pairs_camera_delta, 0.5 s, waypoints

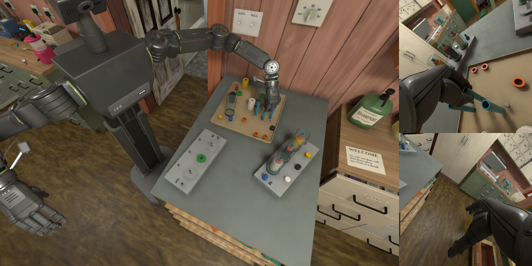R -382 195 466, 4 58 82, 75 53 -41, 81, tips 13 -10 103, 18 89 104, 3 90 105, -11 90 102, -24 88 86. L 347 -126 926, 4 58 81, -14 -80 58, 6, tips 13 -28 105, 20 -48 106, 5 -45 106, -8 -33 53, -17 -33 48. Base. Camera 1651, -4 -58 -81

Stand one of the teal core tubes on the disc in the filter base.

R: position x=+0 y=+0 z=+0 thumb thumb_x=+0 thumb_y=+0 thumb_z=+0 | L: position x=-63 y=+14 z=-58 rotation rx=+0.2 ry=+1.1 rz=+1.6 grip=-6 thumb thumb_x=+0 thumb_y=-12 thumb_z=-4 index index_x=-1 index_y=+8 index_z=-3 middle middle_x=+0 middle_y=+6 middle_z=-3 ring ring_x=+0 ring_y=+0 ring_z=-4 little little_x=+0 little_y=+0 little_z=-3 | base forward=+0 left=+0 turn_left=+0.0
